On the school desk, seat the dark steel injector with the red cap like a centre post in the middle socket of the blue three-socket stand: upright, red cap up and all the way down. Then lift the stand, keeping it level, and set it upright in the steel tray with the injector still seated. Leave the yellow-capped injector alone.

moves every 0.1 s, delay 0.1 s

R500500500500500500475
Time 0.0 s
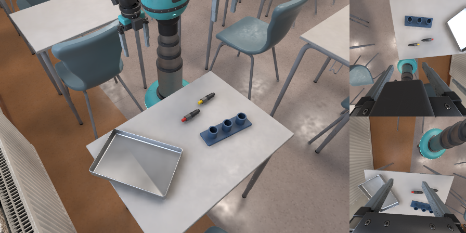C553 R462648438500600500579500561080e402581468 L541620451500600501421501438080e564573513

R503504502500497499500 L502499502
R506509505500493498500 L504499505500499500500
R506509505500494497500e496512496 L504499505500498500500
R503504502e495516494
R500501500500499500500e496518492
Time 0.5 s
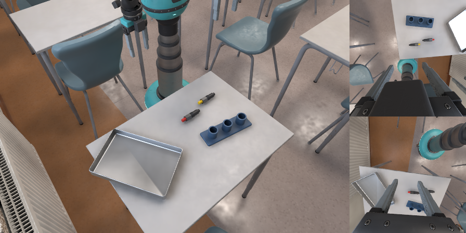C553 R465651440503600500575498567055e401584467 L543620453500600501422500437080e566573514

R502503500499497499487e498519492 L502500501
R511515505499489496500 L508498508500498500500
R520527508499480493500 L514495515500495500500
R526530500499475491500 L517495518500494500500
R529528489499473489500 L516496517500495500500
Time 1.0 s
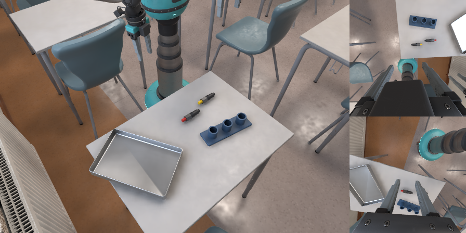C553 R471659441510599500558494581042e400594462 L547619457500600501426500433080e568572518

R529525478499473489500 L512497512500497500500
R529523471498473490500 L507497508500498500500
R529523467498473490500e524571480 L503499504
R529523467498473489500e529555485 L501500501
R528523468498473489500
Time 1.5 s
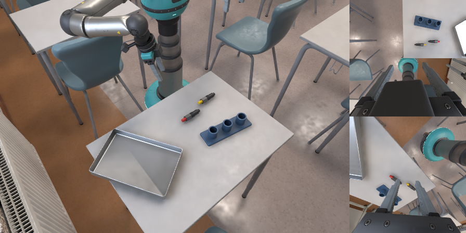C553 R486673428528596509510488599042e407625451 L551618462500600500429500430080e573572524

R528523469498474490500
R528523468497474490500
R527523469497474490500
R524527475498477491500
R522531481498480492500
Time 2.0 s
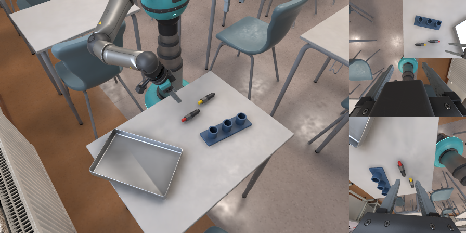C553 R501686412538590523459493591042e427644444 L551618462500600500429500430080e573572524

R518534489498485494500
R515534495498489496500
R510527497498493497500
R506518498499496498500
R502509499499498499500
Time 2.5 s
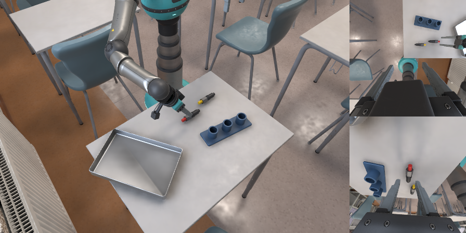C553 R509703408539587531439499579042e442651442 L551618462500600500429500430080e573572524

hold
hold
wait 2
R500504501
R501509502500501500497
R502516505
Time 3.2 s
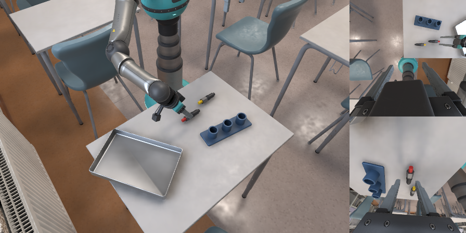C553 R509705409539587531438500578042e443652443 L551618462500600500429500430080e573572524

R503521506
R503521506
R502518504
R502513502
R501507501
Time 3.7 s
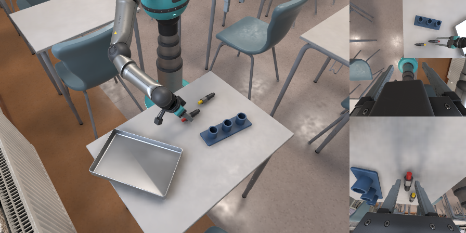C553 R510714411539587531438500579039e444655445 L551618462500600500429500430080e573572524

R500503501
hold
hold
R500499499501500500461
hold
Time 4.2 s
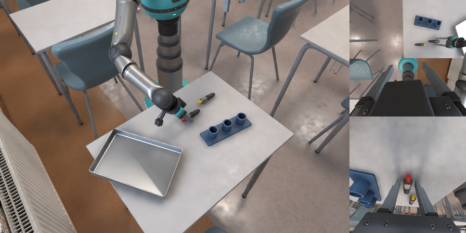C553 R511716412539587531438500579039e444656445 L551618462500600500429500430080e573572524

R501500500
hold
hold
hold
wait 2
R500492501498498501500
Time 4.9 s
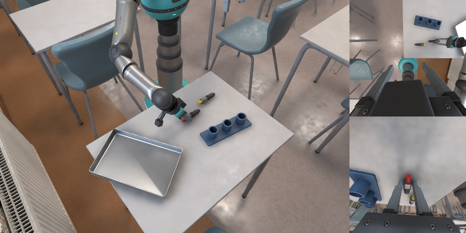C553 R511716412539586531438500579026e445656445 L551618462500600500429500430080e573572524

R501483501497496503500
R503472499494491505500
R505466498491485507500
R508466497488481509500
R510470497486479510500
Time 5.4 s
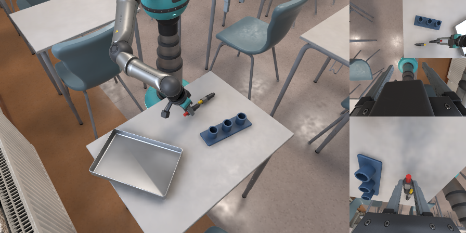C553 R512704411526593527425502567026e446652442 L551618462500600501429500430080e573572524

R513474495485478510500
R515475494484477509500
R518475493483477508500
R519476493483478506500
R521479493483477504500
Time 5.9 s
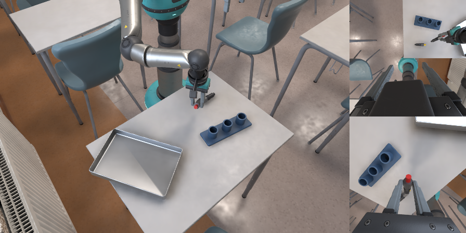C553 R521689407501600500403501525026e461641437 L551618462500600501429500430080e573572524

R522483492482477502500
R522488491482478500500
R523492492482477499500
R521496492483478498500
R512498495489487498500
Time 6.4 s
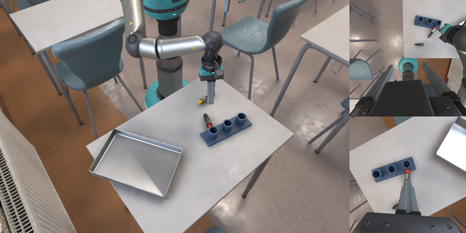C553 R533683403505595470401501486000e465639436 L551618462500600501429500430080e573572524

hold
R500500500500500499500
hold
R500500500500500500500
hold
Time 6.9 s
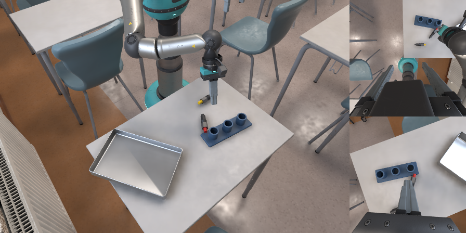C553 R534682402509593465402501479000e464639436 L551618462500600500429500430080e573572524

R500500500500500500540
R498505499503501501540
R495512498507503501538
R492522496513505502500
R488532494518508503500
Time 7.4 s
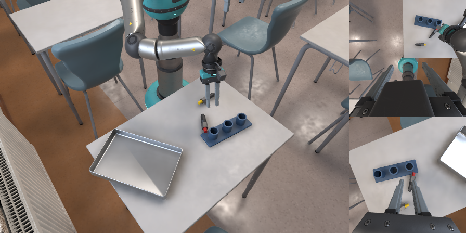C553 R533686401507596471402501482026e464640436 L551618462500600500429500430080e573572524

R488537495519508503500
R490537495516507503500
R493529497511504502500
R496520498506502501500
R498510499
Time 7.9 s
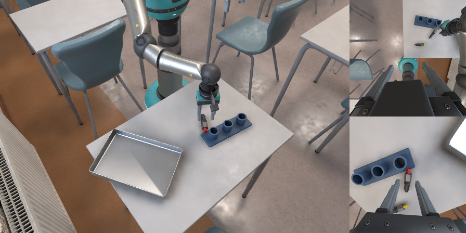C553 R527704399500600499400500493042e471642438 L551618462500600500429500430080e573572524

hold
R500500500
hold
hold
R500504500
R500508501500501500497
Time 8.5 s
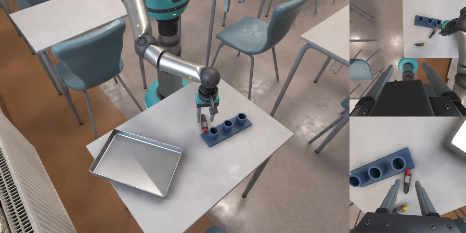C553 R527706399500600500400500494042e472642439 L551618462500600500429500430080e573572524

R500515502
R501520502
R500522501
R500519500
R500513501500500499500
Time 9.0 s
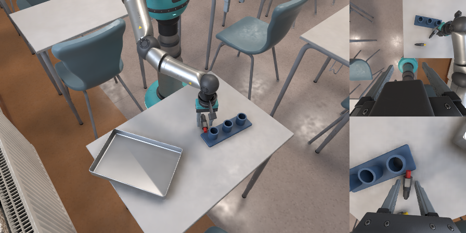C553 R527715400499600500400499495039e474646440 L551618462500600500429500430080e573572524

R501508501
hold
hold
R499500500500500500461
hold
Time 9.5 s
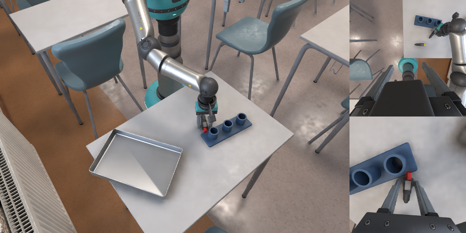C553 R527718400500600500400500494039e474647441 L551618462500600500429500430080e573572524

R500500500
hold
hold
hold
R500491500498499500500
R501482500496497500500
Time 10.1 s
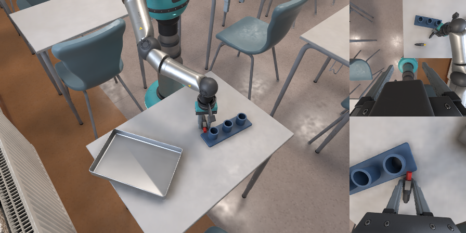C553 R527718400500600500400500494026e474647441 L551618462500600500429500430080e573572524

R502471499491494499500
R503463498487490497500
R505461499482486496500
R508465499479484495500
R512468499479483494500
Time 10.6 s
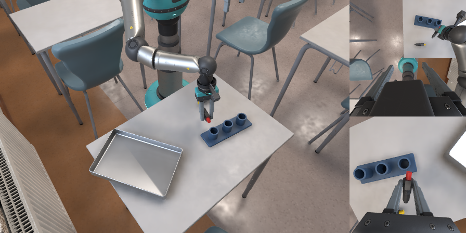C553 R529701399507597476403501476026e463645438 L551618462500600501429500430080e573572524

R513470498479483493500
R515474497479483491500
R516477497480483489500
R517482497481483488500
R517487498481483486500
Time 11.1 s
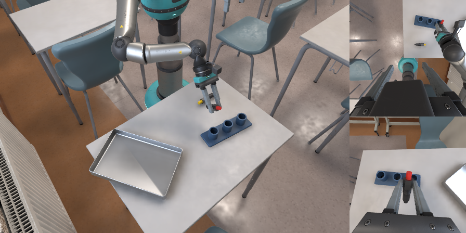C553 R537687397534578447416500446026e451644438 L551618462500600501429500430080e573572524

R517491497482483485500
R516493497483484484500
R515494497484484483500
R514495498485483482500
R514497498486483481500
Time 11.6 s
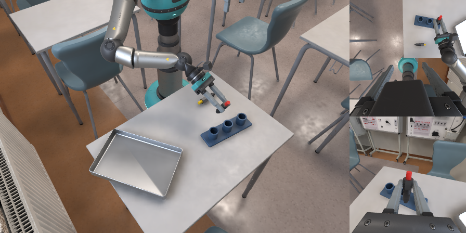C553 R546683396570544443437500422026e439648442 L551618462500600500429500430080e573572524

R513500498487484481500
R510505498489486483500
R506509498492488485500
R503510499495492490500
R501509500497496494500
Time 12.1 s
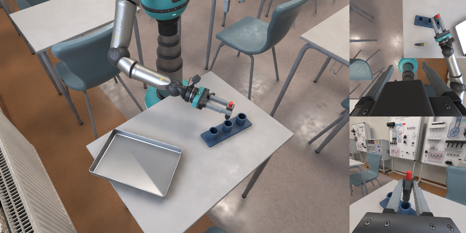C553 R552686395591509461460499408026e440665453 L551618462500600500429500430080e573572524

R501504500
hold
R500498500500500499500
R500498500
hold
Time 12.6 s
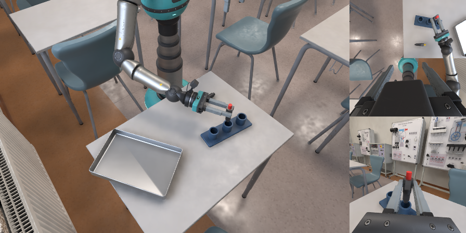C553 R552688395593505462462499407026e444669457 L551618462500600501429500430080e573572524

hold
R502501499500500501500
R503505499501500502500
R503510498501499502500
R503515498501499502500
R503518499
